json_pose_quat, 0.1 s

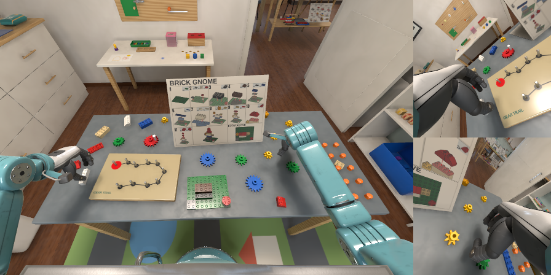R 528 -317 74, 0 0 -100, 81 -59 0, 26, tips 16 18 107, 16 75 108, 6 43 74. L 389 401 143, 0 0 -100, -99 -14 0, 38, tips 15 -21 124, 24 -74 125, 6 -74 125. Base. Head 0 52. Camera 138 0 633, 62 0 -78, 0 -100 0
{"right": {"position": [0.528, -0.317, 0.074], "rotation": [0.002, 0.891, 0.453, 0.002], "gripper": 0.026, "thumb": [0.016, 0.018, 0.107], "index": [0.016, 0.075, 0.108], "middle": [0.006, 0.043, 0.074]}, "left": {"position": [0.389, 0.401, 0.143], "rotation": [0.001, -0.756, 0.654, 0.001], "gripper": 0.038, "thumb": [0.015, -0.021, 0.124], "index": [0.024, -0.074, 0.125], "middle": [0.006, -0.074, 0.125]}, "base": [0.000, 0.000, 0.000], "head": [0.000, 0.901]}

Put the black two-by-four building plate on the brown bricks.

{"right": {"position": [0.556, -0.373, 0.071], "rotation": [0.007, 0.916, 0.400, 0.002], "thumb": [0.017, 0.018, 0.107], "index": [0.016, 0.076, 0.108]}, "left": {"thumb": [0.015, -0.020, 0.124]}}
